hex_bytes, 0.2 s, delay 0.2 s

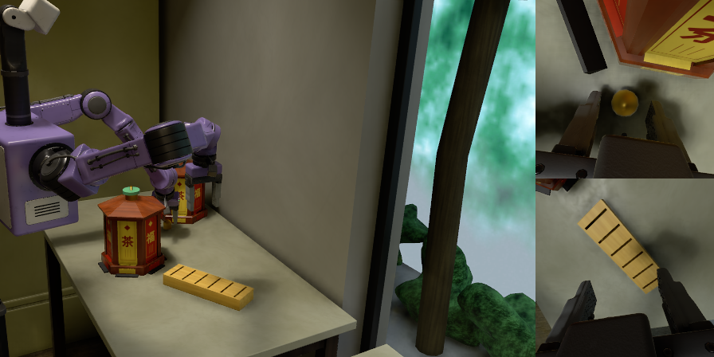R -153 620 1556, 0 100 1, 85 0 52, 70. L -324 846 1954, -1 92 39, 100 0 3, 52. Base. Camera 885, 2 32 95, 100 -5 0

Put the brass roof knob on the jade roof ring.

8008008008008008004227FC8098107F880B7F7726800800800
